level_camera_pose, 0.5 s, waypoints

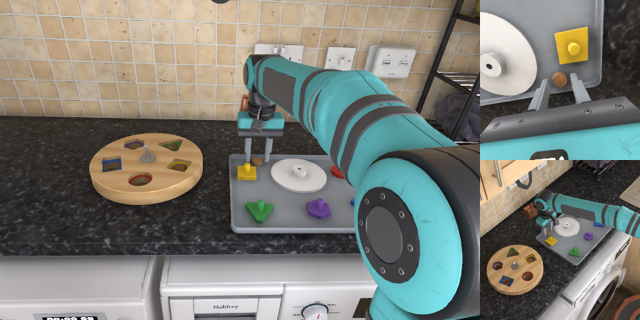R 67 450 712, 0 100 0, -100 0 -7, 40. Camera 476, 3 55 84, 100 -5 0
R517612428500600500400500493040

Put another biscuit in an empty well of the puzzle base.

R517614428500600500400500493025
